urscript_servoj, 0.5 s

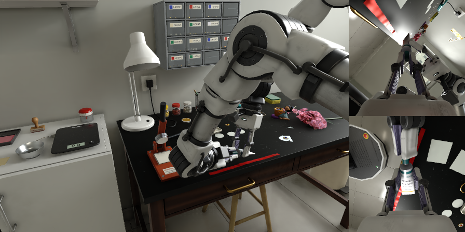R joints 139 -13 112 54 -32 -119, 519 -123 71, 5 27 -96, 98 -18 0, 28. L joints 118 -17 93 89 -77 -28, 528 -67 84, -17 -92 -35, 54 -39 75, 10. Torso joints 530. Camera 310 498 467, 57 -73 -39, -80 -60 -4
servoj([2.4203, -0.2300, 1.9563, 0.9444, -0.5501, -2.0770]) # right
rq_move(180) # right
servoj([2.0603, -0.2982, 1.6218, 1.5520, -1.3383, -0.4937]) # left
rq_move(228) # left
set_torso([0.530])

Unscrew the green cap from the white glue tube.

servoj([2.4214, -0.2301, 1.9564, 0.9462, -0.5507, -2.0780]) # right
rq_move(191) # right
servoj([2.0656, -0.3002, 1.6284, 1.5560, -1.3343, 0.5932]) # left
rq_move(236) # left
